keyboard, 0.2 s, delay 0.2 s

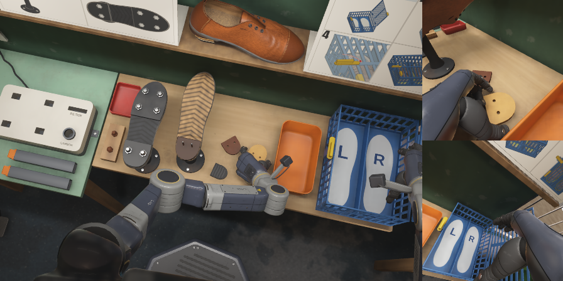R 426 997 211, 0 100 0, 38 0 93, 96, tips 15 -12 123, 21 106 124, 4 106 125, -13 107 122, -28 104 102. L 149 1393 356, 28 85 45, 84 1 -54, 46, tips 16 -5 125, 15 -89 126, 6 -43 75, -10 -40 66, -22 -39 59. Base. Camera 1407, 0 96 28, 100 0 0

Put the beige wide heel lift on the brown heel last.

L> r1 x16 thumb 1 -8 0 index 0 8 0
